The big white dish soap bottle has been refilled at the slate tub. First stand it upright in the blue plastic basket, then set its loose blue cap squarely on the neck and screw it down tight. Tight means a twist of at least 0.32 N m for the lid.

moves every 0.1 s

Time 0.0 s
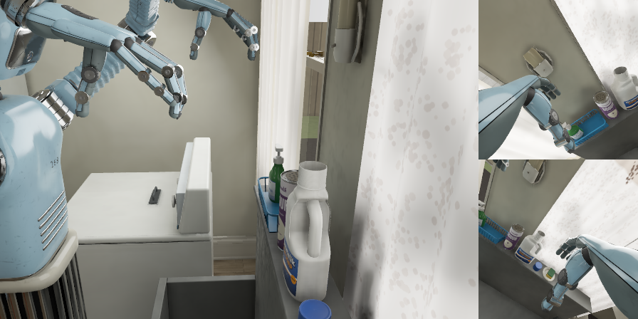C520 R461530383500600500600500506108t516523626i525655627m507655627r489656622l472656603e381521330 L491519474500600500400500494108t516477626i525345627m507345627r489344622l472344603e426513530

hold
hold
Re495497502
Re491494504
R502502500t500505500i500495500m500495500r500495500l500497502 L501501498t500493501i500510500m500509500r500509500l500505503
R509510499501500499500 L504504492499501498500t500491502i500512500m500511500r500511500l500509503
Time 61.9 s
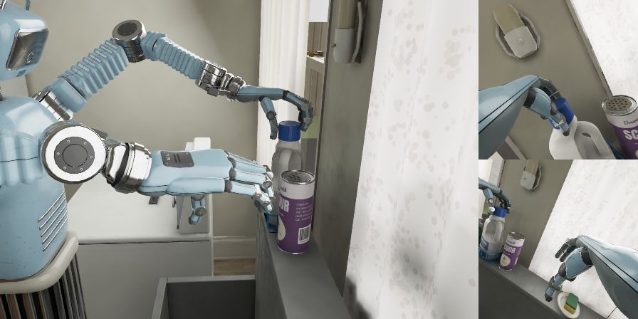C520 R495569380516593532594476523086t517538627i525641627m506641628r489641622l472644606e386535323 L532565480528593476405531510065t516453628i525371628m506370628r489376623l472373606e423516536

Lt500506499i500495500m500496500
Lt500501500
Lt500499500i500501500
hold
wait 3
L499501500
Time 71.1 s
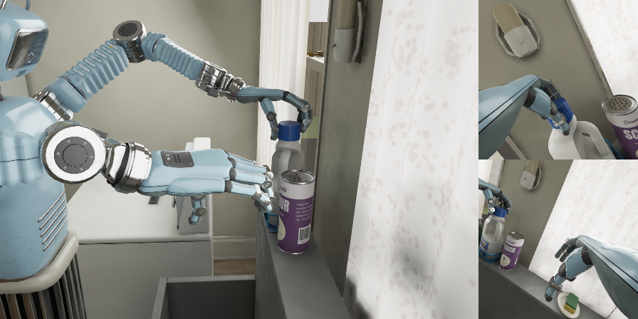C520 R495569380516593532594476523086t517538627i525641627m506641628r489641622l472644606e386535323 L532566480528593476405531509056t516449629i525377628m506376628r489380623l472379606e423517536

Li499511499
Lt500486499i499513499m500508499r500502500l500501500
Lm500509499
L500500500
Lr500503500
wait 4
L500501500
hold
hold
Lt500493500i499508500m500505500r500501500
Lt500499500i500501500m500501500r500501500
Lt500502500i500498500m500498500r500498500l500498500
Lt500504500i500496500m500496500r500496500l500495500
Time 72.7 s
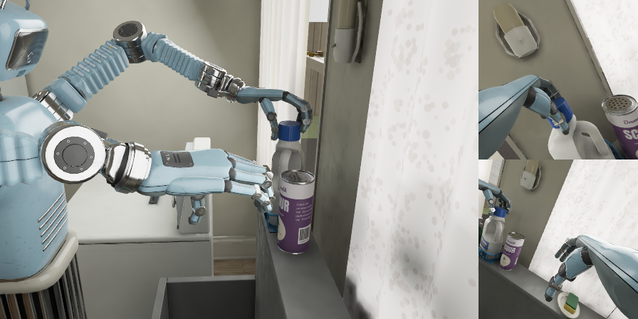C520 R495569380516593532594476523086t517538627i525641627m506641628r489641622l472644606e386535323 L532566480528593476405531509058t516450628i525376628m506374628r489382623l472379606e424517536

Lt500507500i500490500m500492500r500488499l500489500
Lt500508500i500490500m500492500r500485500l500486500
Lt500506499i500494500m500496500
Lt500500499i500499499r500495500
hold
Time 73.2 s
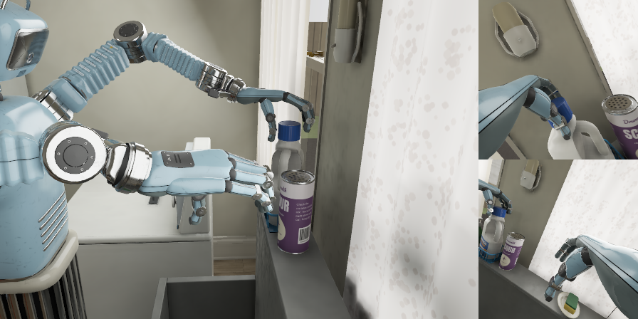C520 R496569380516593532594476523086t517538627i525641627m506641628r489641622l472644606e386535323 L532566480528593476405531509075t516458628i525366628m506366628r488366623l472364606e424517536

Li500501500
Ll501500500
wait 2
Lt500495500i500505500m500505500r500505500l500505500
hold
Lt500499500i500505500m500505500r500505500l500505500
